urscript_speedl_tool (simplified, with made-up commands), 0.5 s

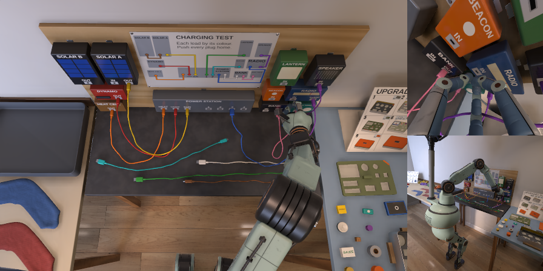R 339 939 472, 13 47 88, 89 -44 10, 1, tips 0 -13 147, -1 -1 143, -8 9 147. Base. Camera 1877, 1 94 35, 100 -1 0

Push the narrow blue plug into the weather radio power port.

speedl(in_tool([-0.008, -0.010, -0.022, 0.00, 0.00, 0.00]), a=5)
rq_move(231)
set_thumb([0.000, -0.011, -0.001])
set_index([0.019, 0.011, -0.001])
set_middle([-0.011, 0.006, 0.000])
set_base([0.000, 0.000, 0.000])
